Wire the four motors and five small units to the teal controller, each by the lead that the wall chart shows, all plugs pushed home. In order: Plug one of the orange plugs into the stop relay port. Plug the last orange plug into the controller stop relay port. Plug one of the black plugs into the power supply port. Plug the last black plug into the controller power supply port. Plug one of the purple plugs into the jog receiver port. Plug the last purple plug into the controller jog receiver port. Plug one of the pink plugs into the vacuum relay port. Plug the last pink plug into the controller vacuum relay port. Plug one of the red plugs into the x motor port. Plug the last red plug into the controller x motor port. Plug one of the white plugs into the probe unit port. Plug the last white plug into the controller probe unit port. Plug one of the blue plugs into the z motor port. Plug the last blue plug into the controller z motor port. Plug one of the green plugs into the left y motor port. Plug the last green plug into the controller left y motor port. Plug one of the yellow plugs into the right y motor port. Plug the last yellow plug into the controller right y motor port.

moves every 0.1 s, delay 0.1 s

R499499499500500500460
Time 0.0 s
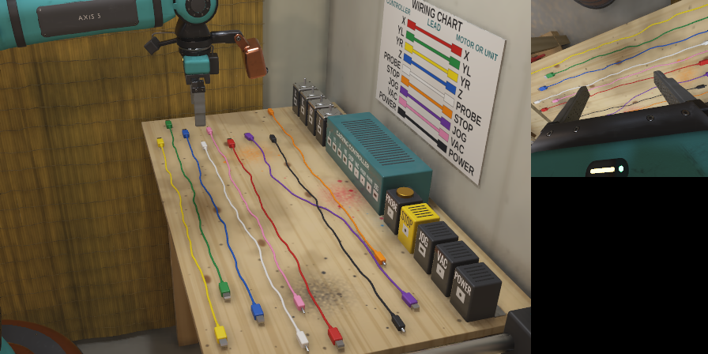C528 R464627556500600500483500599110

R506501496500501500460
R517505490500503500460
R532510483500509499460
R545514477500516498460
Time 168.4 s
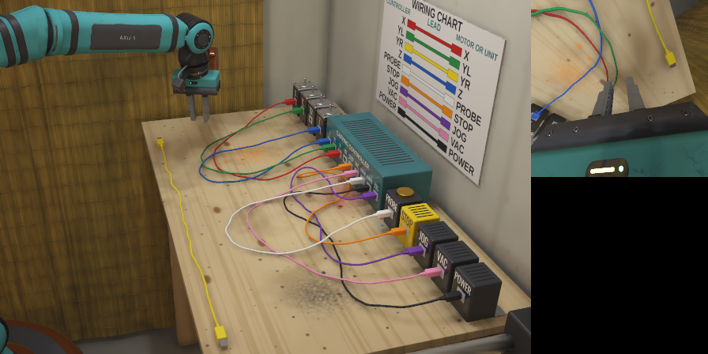C528 R451661631502599514400501506023

R442513512500476501500
R455520511500480501500
R471525508500486501500
R485525506
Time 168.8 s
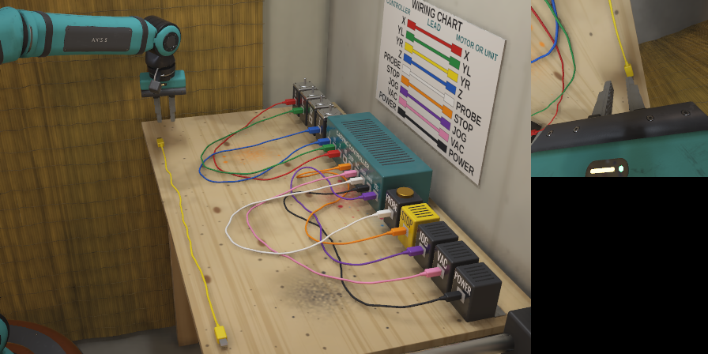C528 R433665634498599514402501480023

R494517503501497501500
hold
hold
hold
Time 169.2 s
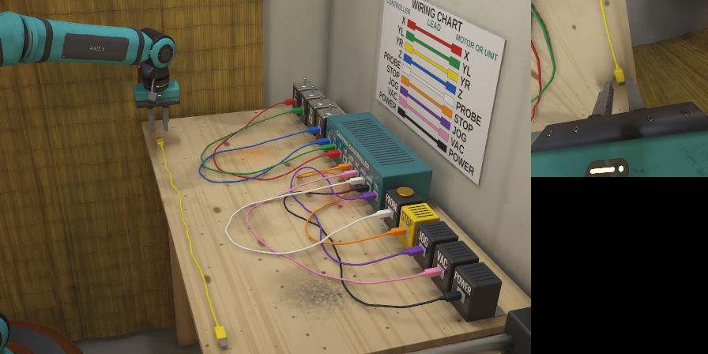C528 R429672636496599514404500473023

R499510502
R499522504
R498528505
R498525503
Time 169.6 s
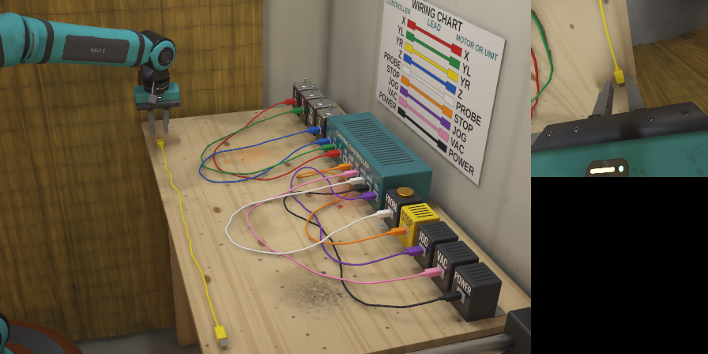C528 R429675637496599515404500473023

R498516501
R499510500500500500500
R499505500
R499502500500500500477
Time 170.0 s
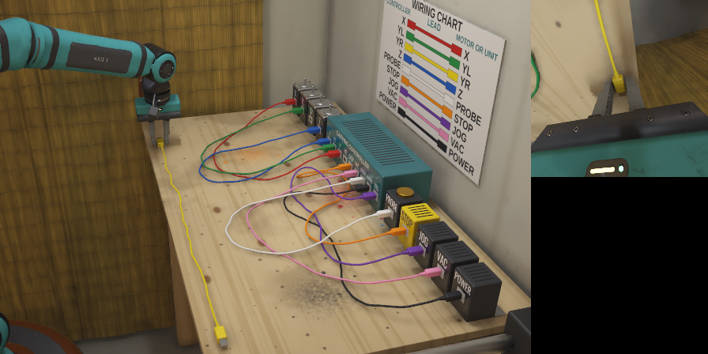C528 R429683638496599514404500473023

hold
hold
hold
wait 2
R501486497500502500500
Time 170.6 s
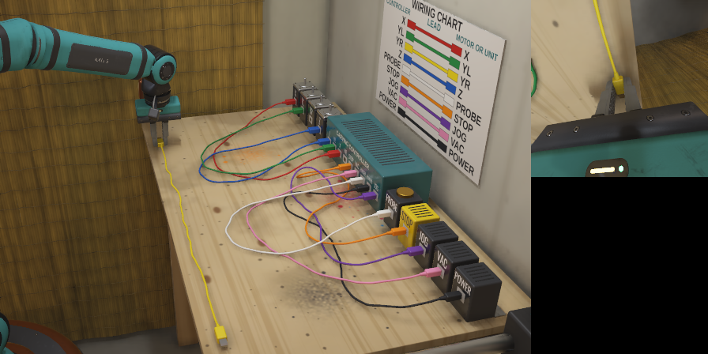C528 R429683638496599514404500473016

R504473496500506500500
R515461496500513500500
R529459499500521500500
R548466505500528500500
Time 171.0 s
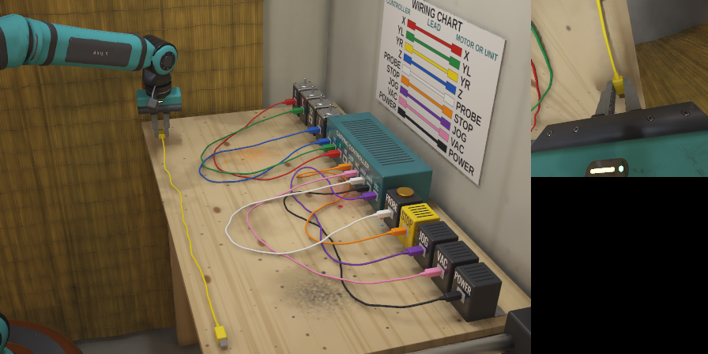C528 R431675637497599515402500482016

R563476511500533500500
R573486514500535499500
R577492516500536499500
R577495516500536499500
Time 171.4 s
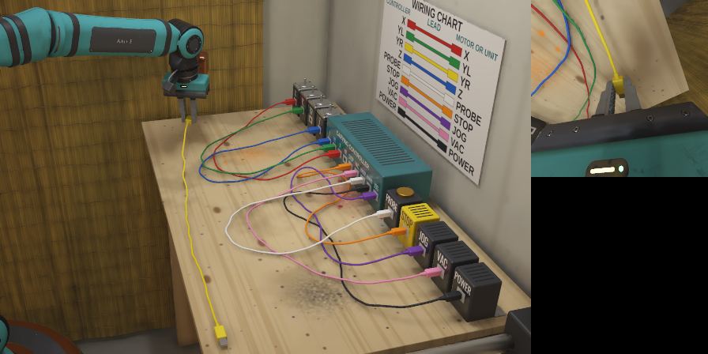C528 R452667641502599515402499520016

R577496516500536499500
R577496516500536499500
R578496516500536498500
R578497516500536499500
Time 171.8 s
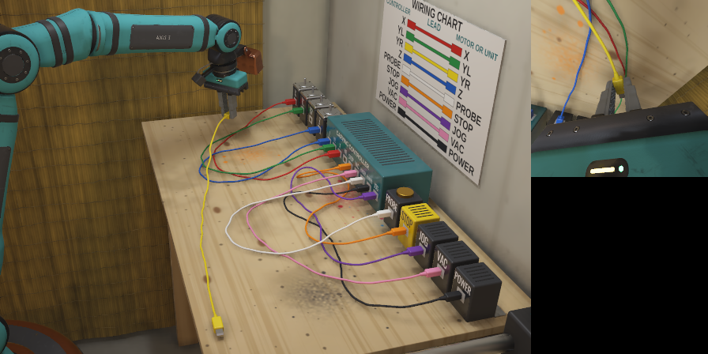C528 R479666647508599512419499559016

R577498516500536499500
R573501516500535499500
R567505515499532499500
R557511512499527499500
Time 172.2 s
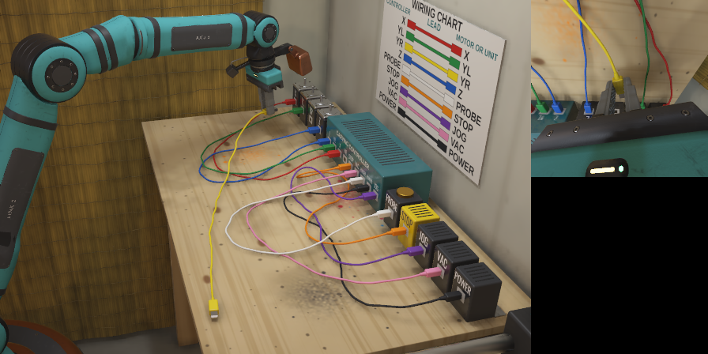C528 R504666652512599508450499587016

R547517510500522499500
R533521507500514499500
R521521505
R511515502
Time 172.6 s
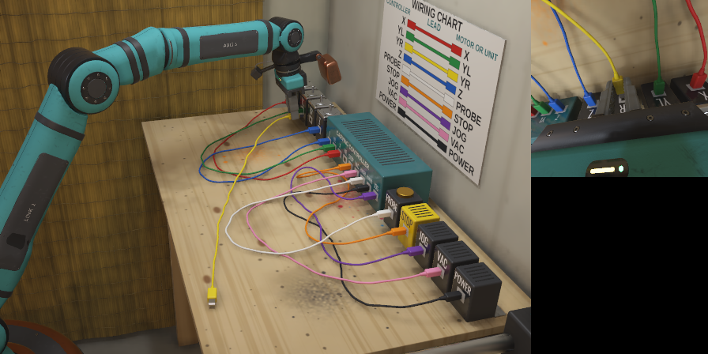C528 R521673656514599504473500596016

hold
hold
hold
R502498501
R505498502
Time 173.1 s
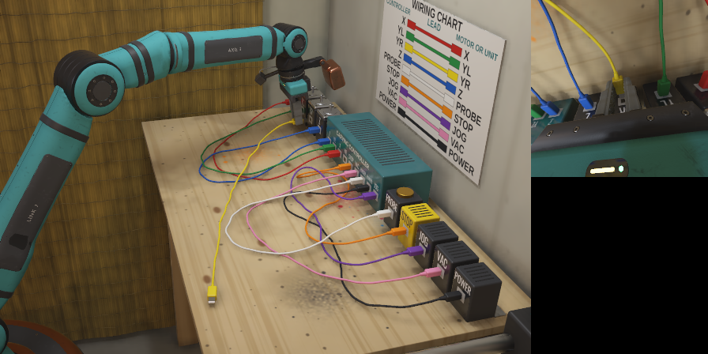C528 R522675656514599504473500596016

R508498503
R509499502
R509499502
R510498501
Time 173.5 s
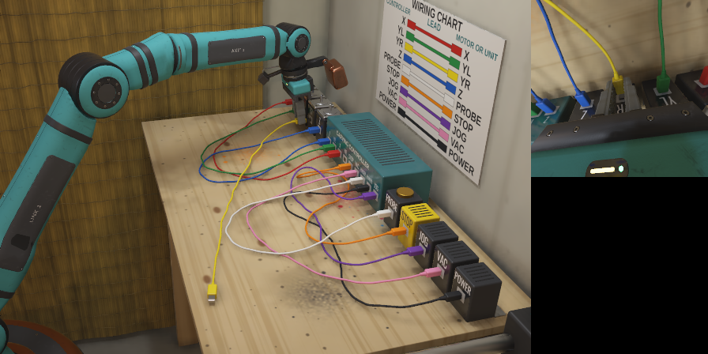C528 R524675658514599504473500596016

R510498502
R510498502
hold
hold
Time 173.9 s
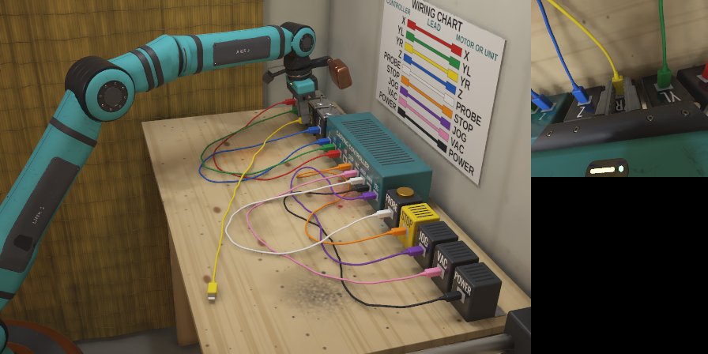C528 R527675658513599503473500596016

R500499500
R497499499
hold
hold
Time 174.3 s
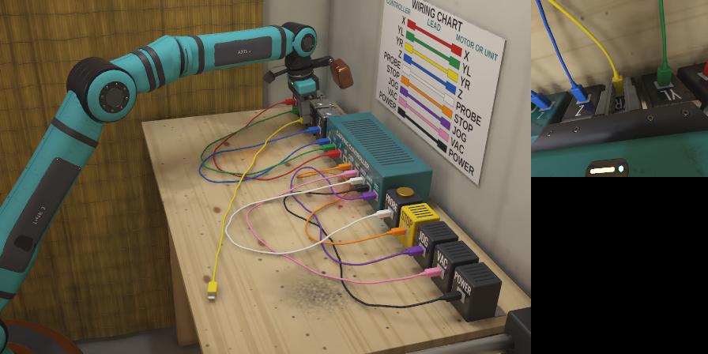C528 R527675658514599504473500596016

hold
R498498499500500500510
R498498499500500500507
R498496498
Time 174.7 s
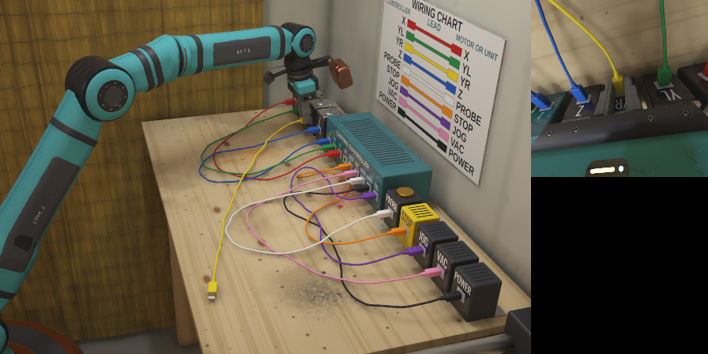C528 R527675658515599504473500596026

R496486497500501500500
R494474494500503500500
R490464483500508500500
R485463468500513500500
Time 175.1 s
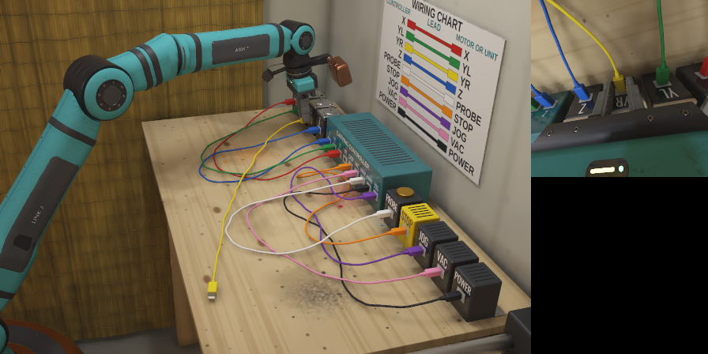C528 R526672658515599504474500597023

R481471448500518500500
R477480433500521500500
R476490424500523500500
R476495421500524500500
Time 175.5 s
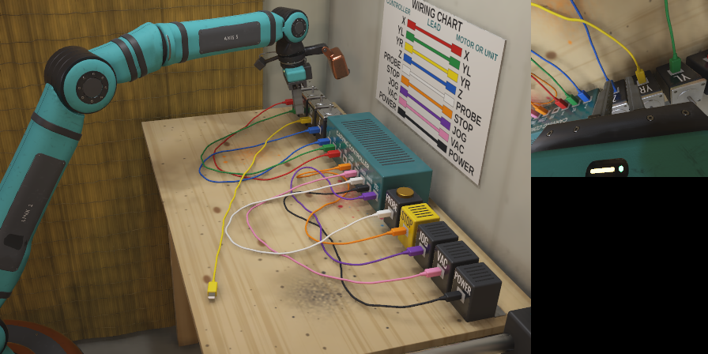C528 R521662644515599501492500600023

R476497420500524500500
R476498420500524500500
R476498419499524500500
R476498419499524500500
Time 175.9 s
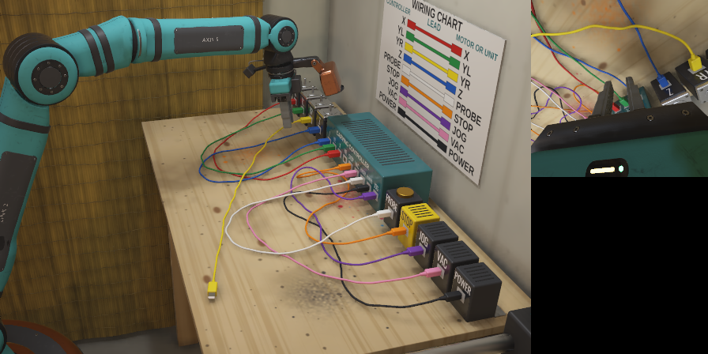C528 R513661617515599498520499598023

R476498419499524500500
R476499419499523500500
R475499419499523500500
R476499419499524500500
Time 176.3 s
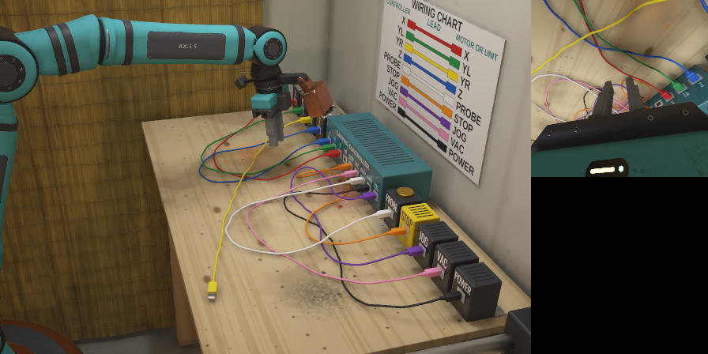C528 R505661590514599493547499588023

R476498419500524500500
R476498419500524500500
R476498419499524501500
R476498420499524501500
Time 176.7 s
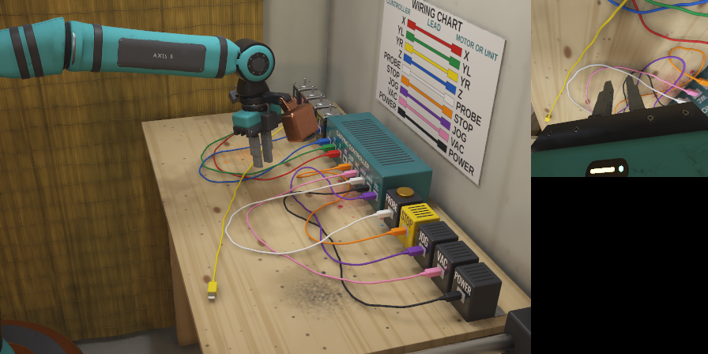C528 R497661563511599491569499572023

R477499420499524501500
R476499420499524500500
R476499419499524500500
R476498419499523500500
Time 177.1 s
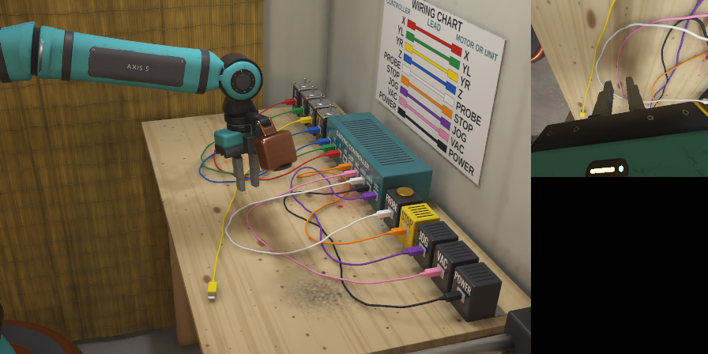C528 R488661533507599488588499547023

R477498420499523500500
R477499421499523500500
R478502426499522500500
R480506432499521501500
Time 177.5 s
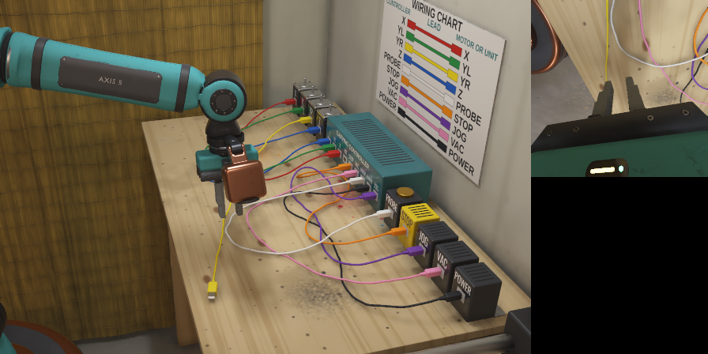C528 R482661510504599487597499524023

R484513444499518501500
R488519455499515501500
R492524470499510500500
R496524483499506500500
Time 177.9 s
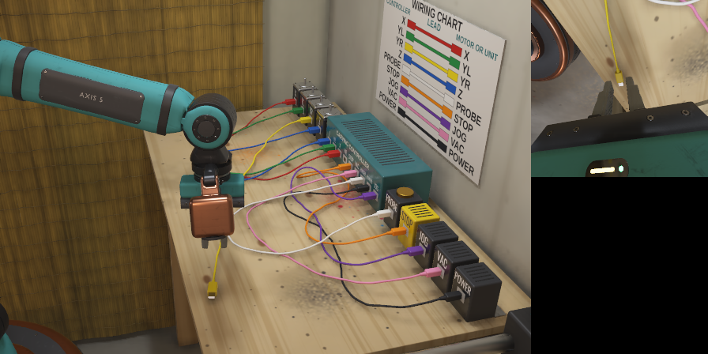C528 R475666488500599486600500500023

R498517493
hold
R499501499499500500500
hold
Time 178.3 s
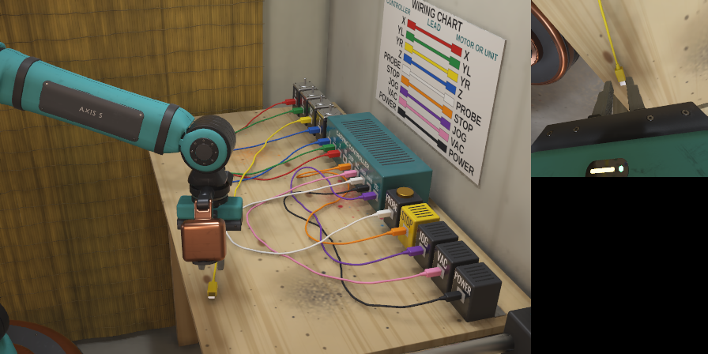C528 R475672485499599486600500497023

hold
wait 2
R499499502
hold
hold
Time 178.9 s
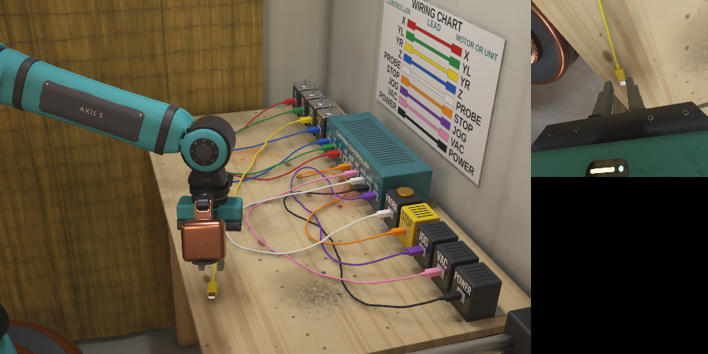C528 R475672485499599485600500497023

hold
hold
R500511498500498500500
R500522496500497500500
R500529495500497500500
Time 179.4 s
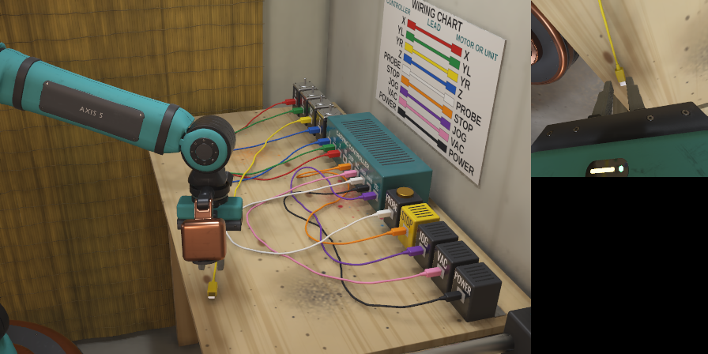C528 R475673485499599485600500497023

R499525496
R498517497
R499510498
R499505499
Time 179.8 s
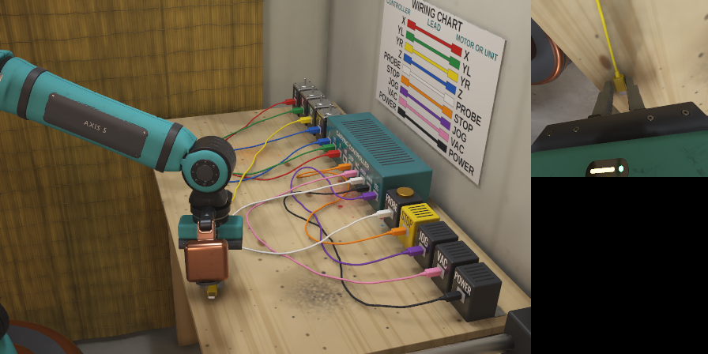C528 R475682483500599485600500500023

R499501500500500500477
hold
hold
hold
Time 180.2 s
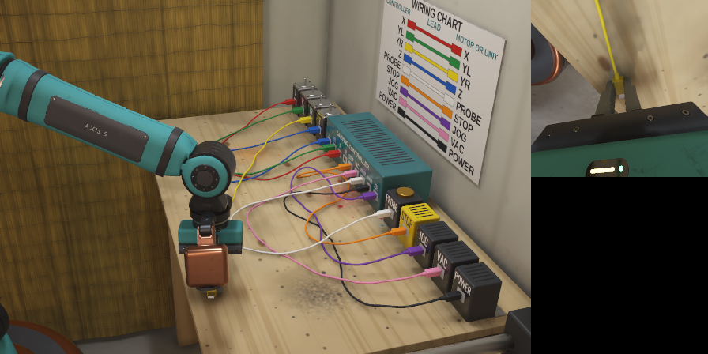C528 R475683483500599485600500500016

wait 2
R500487503500498500500
R501474507500494500500
R506462519500487499500
R513459532500481499500
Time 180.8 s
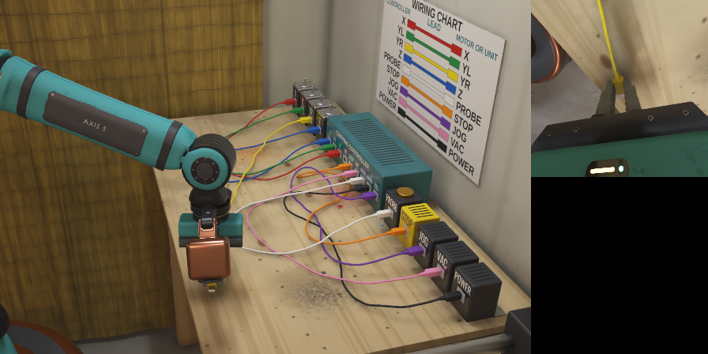C528 R475678484500599485600500504016

R522467549500474500500
R531477562500470500500
R536488571500468500500
R539493574501467500500
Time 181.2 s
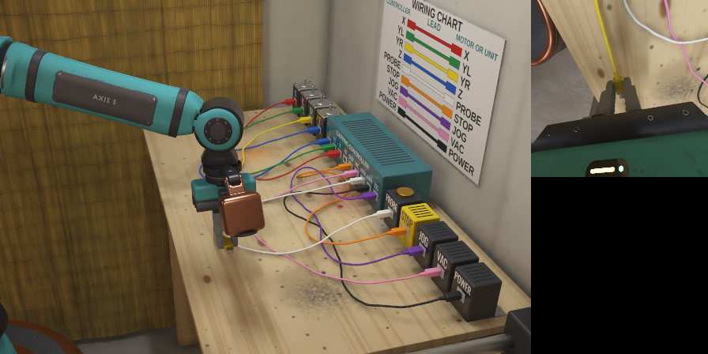C528 R483668500505599485594501533016

R539496575501467500500
R540497576502466500500
R539497576501466499500
R539497576501466499500
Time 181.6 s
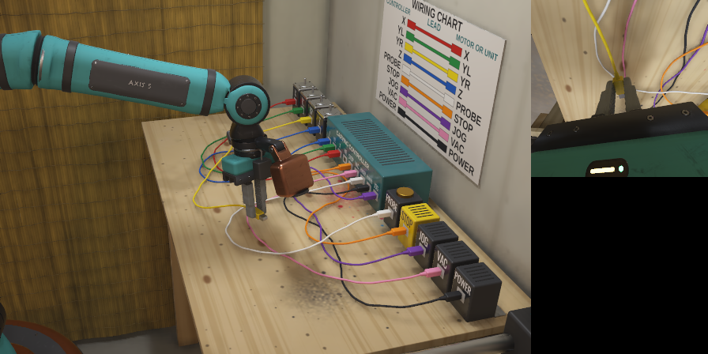C528 R497667525509599488575501567016

R539497575501467499500
R540497575501467500500
R540498575501467500500
R540498575501466500500
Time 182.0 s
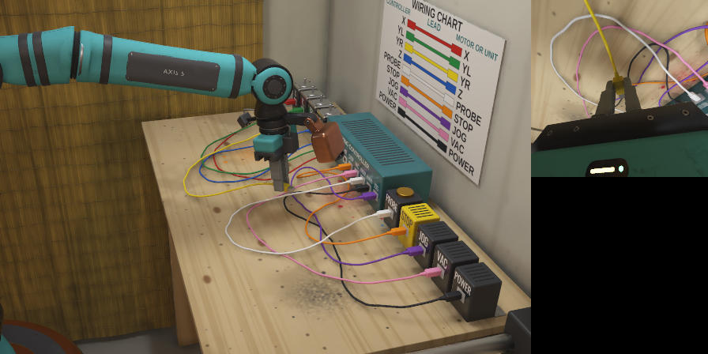C528 R510666551513599492543501590016

R540498574501466500500
R540498573501467500500
R538501569502469500500
R537505563502471500500
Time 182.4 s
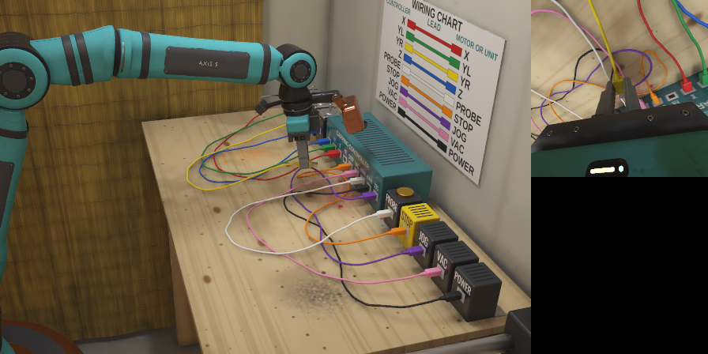C528 R525666579514599499501501600016

R533511551501475500500
R530517539501479499500
R524522524501487499500
R518522512
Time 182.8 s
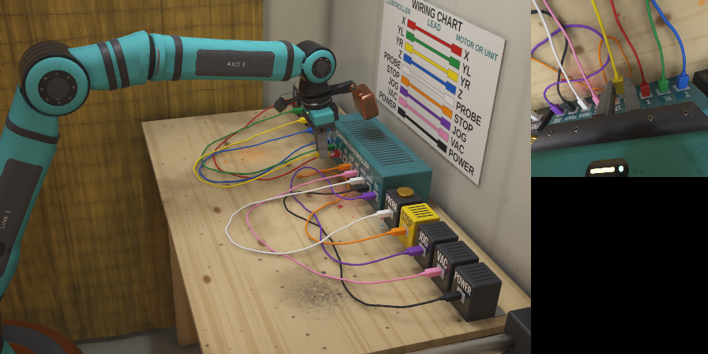C528 R535670593514599503476501597016

R511515504
hold
R501501499500500500500
hold
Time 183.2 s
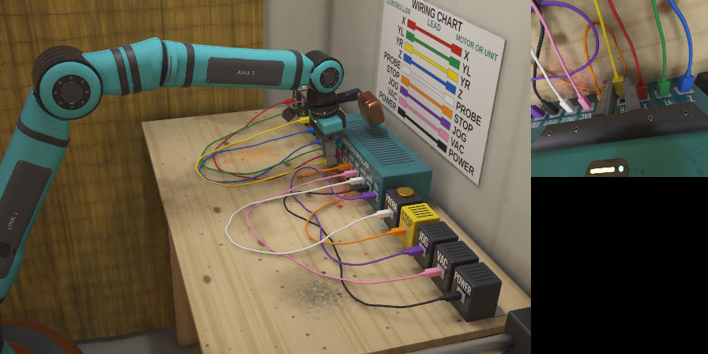C528 R539675596515599504474500596016

hold
hold
R499498499
hold
R499497498
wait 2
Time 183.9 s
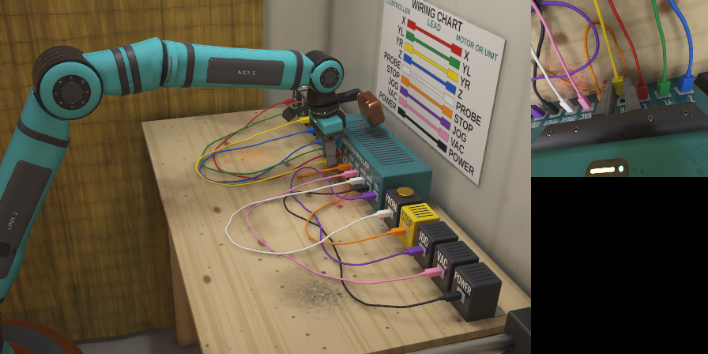C528 R539675595514599504473500596016

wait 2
R502499500
R505499500
R508499501
R509499501
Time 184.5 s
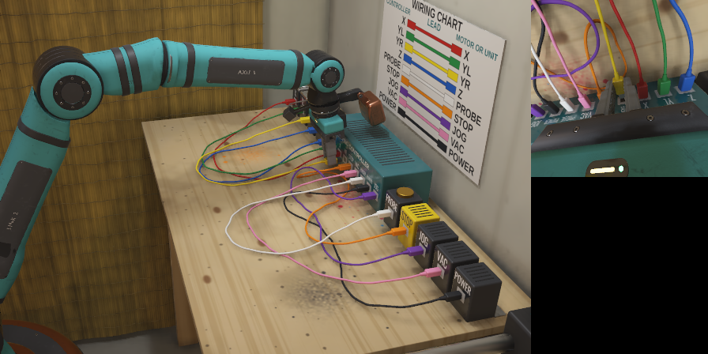C528 R539675596514599504473500596016

R510499502
R510498502
R510498502
R509498502
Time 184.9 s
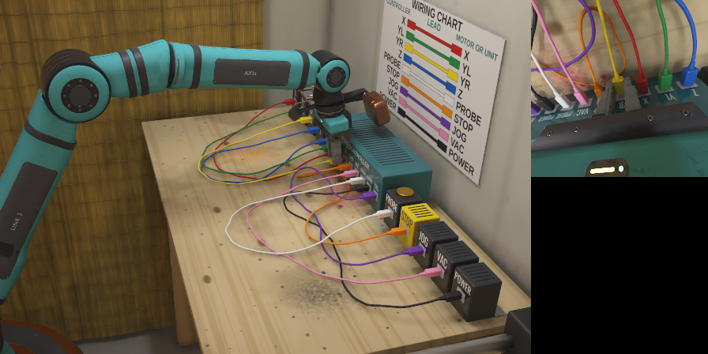C528 R542675596514599503473500596016

R507498501
hold
R500498499
R497498498
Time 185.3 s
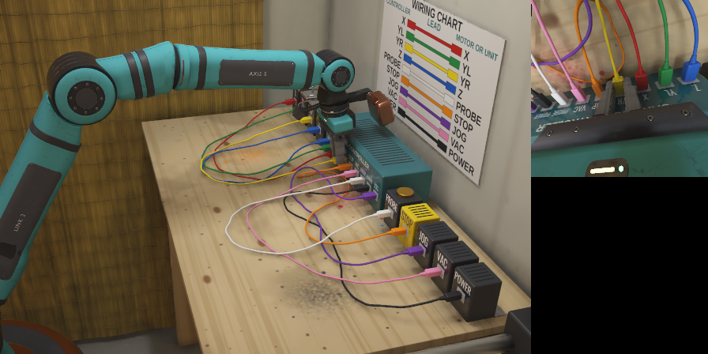C528 R544675597513599503473500596016

hold
hold
hold
R497498498500500500510
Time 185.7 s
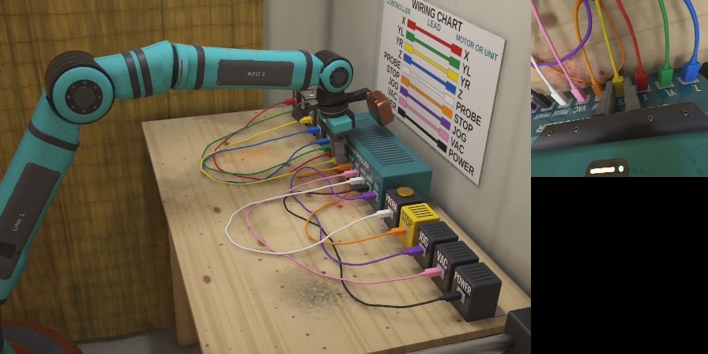C528 R544675597515599504473500596016

R497498498500500500507
hold
hold
R499492499
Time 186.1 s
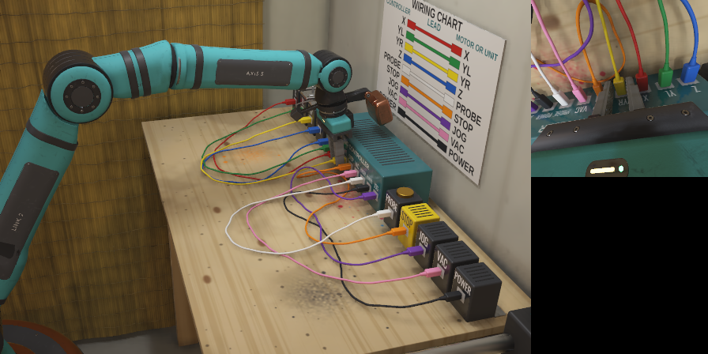C528 R543675597515599504473500596023

R496481498
R491467497
R483456495
R473449492500500500527
